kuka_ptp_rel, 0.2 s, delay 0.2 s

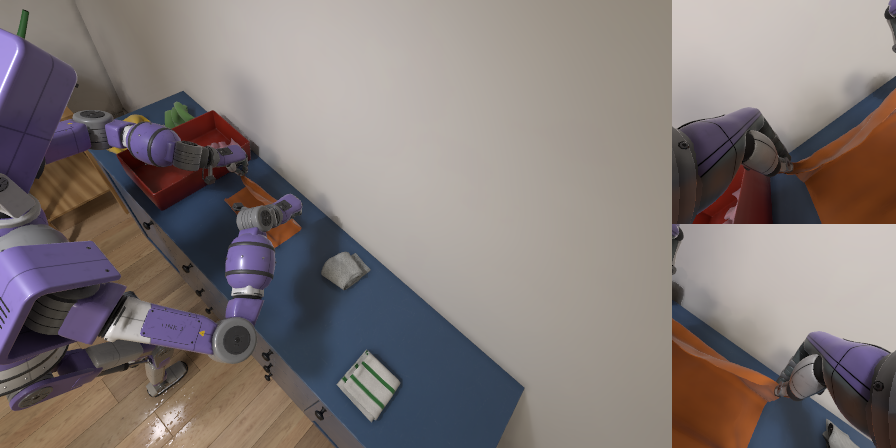R joints 72 50 -48 107 29 -61 46, 612 -216 114, 29 2 -96, 96 6 29, 0, tips 14 38 125, 17 51 125, 6 45 63, -10 43 56. L joints 91 26 -74 101 18 -75 69, 614 15 116, 30 -2 -96, -95 8 -30, 0, tips 14 -39 125, 17 -51 126, 6 -45 62, -10 -44 56. Torso joints 420. Base. Camera 180 -614 1000, 49 26 -83, 67 -73 16

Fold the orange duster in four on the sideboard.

R: PTP_REL {A1 -2.91, A2 1.41, A3 0.25, A4 3.19, A5 -2.23, A6 -0.55, A7 2.75}
L: PTP_REL {A1 -1.40, A2 0.97, A3 -0.96, A4 2.71, A5 -1.45, A6 -1.05, A7 1.64}
L: GRIP(0.4)
